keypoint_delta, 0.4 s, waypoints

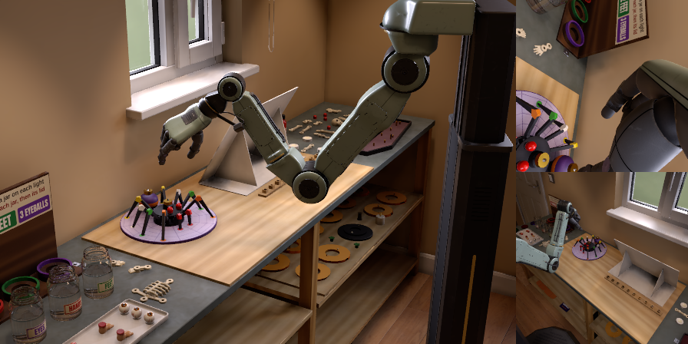R -224 736 1945, -27 87 42, -83 0 -55, 47, tips 19 11 149, 19 101 150, 8 52 89, -13 49 79. Base. Camera 979, 0 37 93, 100 -1 0

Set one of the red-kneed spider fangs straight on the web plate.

done
